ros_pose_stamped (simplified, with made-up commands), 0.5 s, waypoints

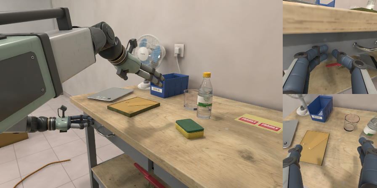R 648 221 270, 76 29 -57, 36 -93 0, 126, tips 0 -75 146, 12 74 146, -12 74 147. L 552 496 36, 94 -34 -10, -34 -94 0, 8, tips 0 13 146, 12 -12 147, -12 -12 147. Camera 241 -304 399, 59 76 -27, 79 -61 -1
right_pose: {position: {x: 0.6482, y: 0.2210, z: 0.2697}, orientation: {x: -0.873, y: -0.160, z: -0.453, w: 0.084}}
right_gripper: {position: 0.1261}
right_thumb: {thumb_x: 0.0000, thumb_y: -0.0749, thumb_z: 0.1456}
right_index: {index_x: 0.0115, index_y: 0.0742, index_z: 0.1465}
right_middle: {middle_x: -0.0115, middle_y: 0.0744, middle_z: 0.1467}
left_pose: {position: {x: 0.5523, y: 0.4962, z: 0.0357}, orientation: {x: 0.732, y: -0.127, z: 0.660, w: 0.116}}
left_gripper: {position: 0.0082}
left_thumb: {thumb_x: 0.0000, thumb_y: 0.0131, thumb_z: 0.1457}
left_index: {index_x: 0.0115, index_y: -0.0119, index_z: 0.1467}
left_middle: {middle_x: -0.0115, middle_y: -0.0124, middle_z: 0.1466}

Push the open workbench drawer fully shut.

right_pose: {position: {x: 0.6479, y: 0.2214, z: 0.2695}, orientation: {x: -0.873, y: -0.160, z: -0.453, w: 0.084}}
right_thumb: {thumb_x: 0.0000, thumb_y: -0.0751, thumb_z: 0.1455}
right_index: {index_x: 0.0115, index_y: 0.0737, index_z: 0.1464}
right_middle: {middle_x: -0.0115, middle_y: 0.0735, middle_z: 0.1464}
left_pose: {position: {x: 0.5716, y: 0.4969, z: 0.0350}, orientation: {x: 0.729, y: -0.127, z: 0.662, w: 0.115}}
left_gripper: {position: 0.0091}
left_thumb: {thumb_x: 0.0000, thumb_y: 0.0130, thumb_z: 0.1457}
left_index: {index_x: 0.0115, index_y: -0.0130, index_z: 0.1467}
left_middle: {middle_x: -0.0115, middle_y: -0.0123, middle_z: 0.1470}
